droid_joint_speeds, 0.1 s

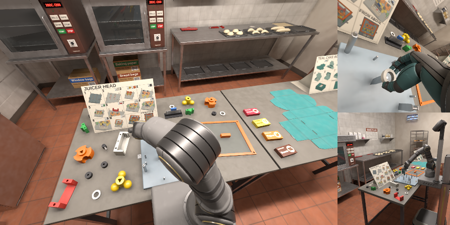R joints -68 17 -35 124 -42 40 107, 414 129 109, -2 -1 -100, 77 -64 -1, 30, tips 13 16 105, 18 59 105, 3 59 105. Torso joints 591. Base. Head -12 47. Camera 17 143 713, 67 -14 -73, -20 -98 0

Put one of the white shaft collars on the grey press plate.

[0.02, 0.24, 0.02, 0.02, -0.02, -0.21, 0.16, 0.81, 0.000, 0.000, 0.000, 0.000, 0.000, 0.000, 0.000, 0.000, 0.000, 0.000, 0.000, 0.000, 0.00, 0.00, 0.00]
